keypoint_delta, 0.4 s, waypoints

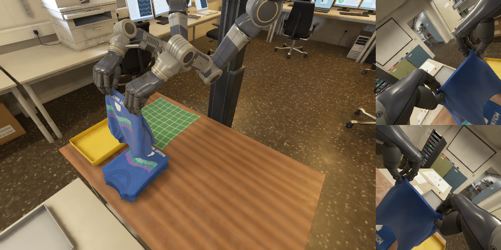R -285 382 599, -10 97 -22, -39 -24 -89, 2, tips 14 43 122, 22 59 125, 4 60 124, -12 56 122, -28 57 109. L -168 381 492, -21 97 -11, 85 24 46, 2, tips 18 -41 123, 20 -59 126, 4 -57 125, -12 -52 122, -28 -54 109. Base. Camera 1514, 1 68 73, 100 -1 0

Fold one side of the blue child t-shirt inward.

R501499501497499496501502504t503509497i499492497m500497499r500500500l500500500 L501499501495499497503502502t498488495i500511496m501504499r500500500l500499500 B501493348
